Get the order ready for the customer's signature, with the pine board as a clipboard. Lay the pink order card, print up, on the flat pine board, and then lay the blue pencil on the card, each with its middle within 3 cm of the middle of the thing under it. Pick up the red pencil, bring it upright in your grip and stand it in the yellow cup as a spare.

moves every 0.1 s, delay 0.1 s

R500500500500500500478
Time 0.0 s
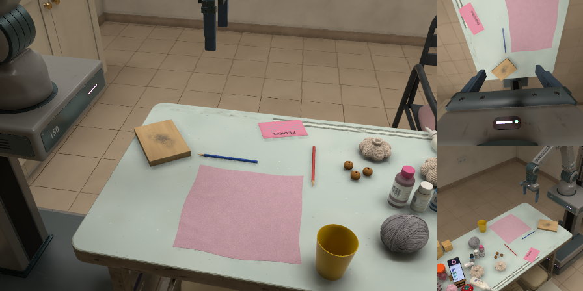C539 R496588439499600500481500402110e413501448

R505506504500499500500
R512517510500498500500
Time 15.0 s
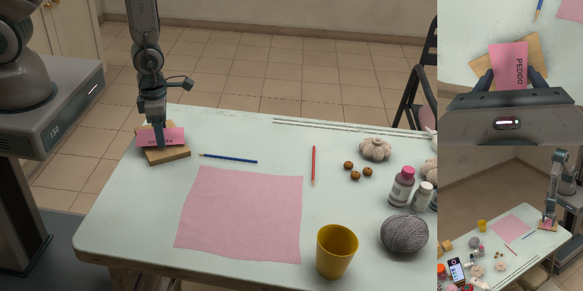C539 R458667461505600500511500401076e444521461

R500505499
R500504500
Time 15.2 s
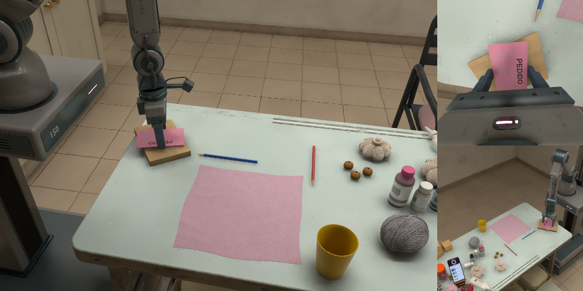C539 R458668461505600500511500401076e445522461

R500503500
R500500500
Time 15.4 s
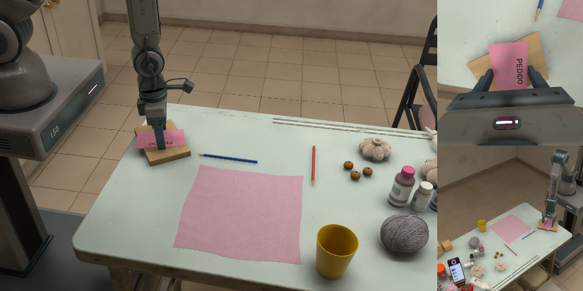C539 R458669461505600500511500401076e445522461

hold
hold
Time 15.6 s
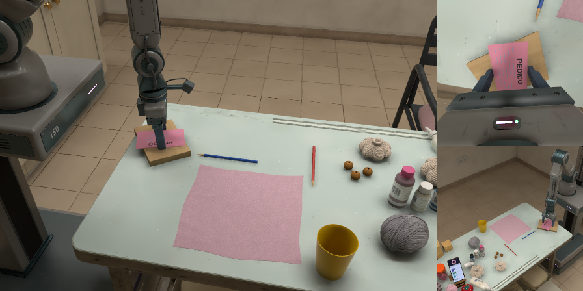C539 R458669461505600500511500401076e445522461

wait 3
R500500500501501500512
hold
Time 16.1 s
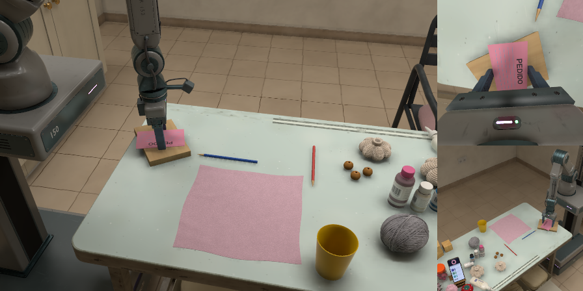C539 R458669461505600500511500401076e445522461

R500500500500500500500
hold
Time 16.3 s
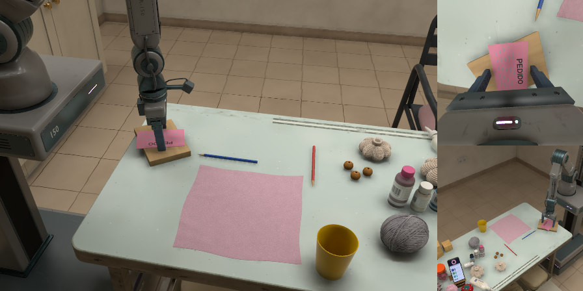C539 R458669461505600501510500400088e445522460

hold
hold
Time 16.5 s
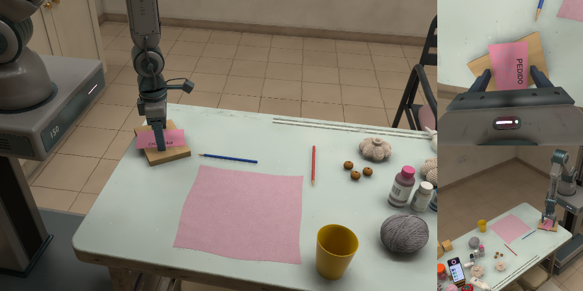C539 R458669461505600501511500401088e445522461

R503489498500501500500
R509479496500503500500
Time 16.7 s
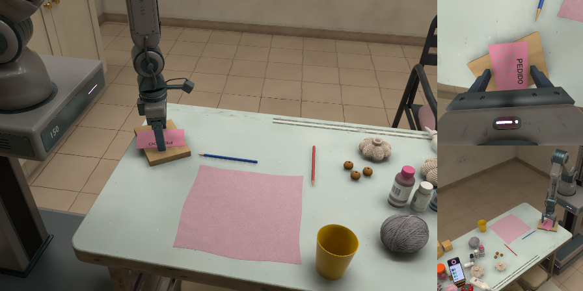C539 R458669461505600501510500401088e445522461

R525479491500506500500
R540488486500508500460
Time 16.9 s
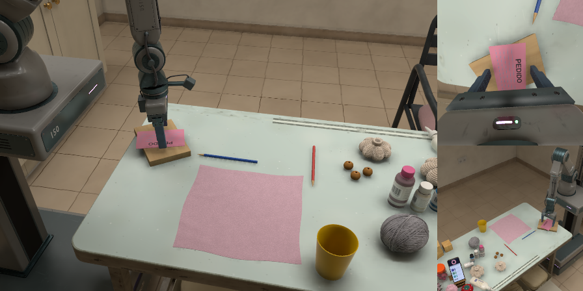C539 R461663460505600500508500400088e441518458

R550497482500509500460
R551501481500509500460
